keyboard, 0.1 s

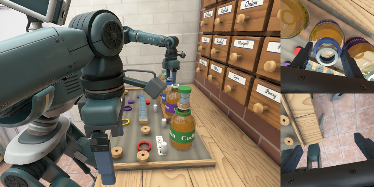R -62 209 228, 0 100 0, 0 0 -100, 110. L 160 263 811, 1 100 0, 27 0 -96, 60. Base. Camera 443, -2 38 93, 100 5 0

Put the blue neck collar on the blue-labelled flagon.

L> z7
